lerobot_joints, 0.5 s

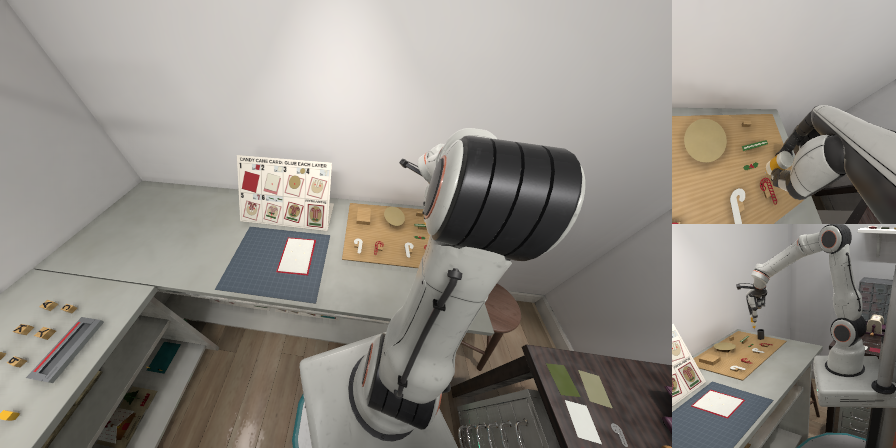R joints 36 8 113 -46 39 50, 498 -382 989, -1 2 -100, 35 -94 -2, 12, tips 21 44 176, 22 90 178, 9 64 89, -14 61 80, -31 59 72. Torso joints 498. Base. Camera 18 132 1566, 66 -20 -72, -29 -96 0
{"j1.pos": 35.8, "j2.pos": 8.3, "j3.pos": 113.0, "j4.pos": -46.5, "j5.pos": 38.8, "j6.pos": 50.2, "grip.pos": 9, "thumb_x.pos": 20.8, "thumb_y.pos": 43.8, "thumb_z.pos": 176.0, "index_x.pos": 21.6, "index_y.pos": 89.8, "index_z.pos": 177.7, "middle_x.pos": 9.2, "middle_y.pos": 64.3, "middle_z.pos": 88.8, "ring_x.pos": -14.1, "ring_y.pos": 61.3, "ring_z.pos": 79.6, "little_x.pos": -31.0, "little_y.pos": 59.0, "little_z.pos": 72.4, "t1.pos": 498.5, "forward.pos": 0.0, "left.pos": 0.0, "turn_left.pos": 0.0}

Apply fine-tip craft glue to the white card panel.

{"j1.pos": 47.4, "j2.pos": 19.3, "j3.pos": 104.0, "j4.pos": -39.9, "j5.pos": 29.9, "j6.pos": 40.2, "grip.pos": 0, "thumb_x.pos": 20.7, "thumb_y.pos": 51.7, "thumb_z.pos": 174.1, "index_x.pos": 22.5, "index_y.pos": 81.7, "index_z.pos": 175.6, "middle_x.pos": 9.1, "middle_y.pos": 63.5, "middle_z.pos": 89.7, "ring_x.pos": -14.5, "ring_y.pos": 61.0, "ring_z.pos": 79.6, "little_x.pos": -30.3, "little_y.pos": 58.8, "little_z.pos": 73.0, "t1.pos": 498.5, "forward.pos": -0.2, "left.pos": -0.1, "turn_left.pos": 0.0}
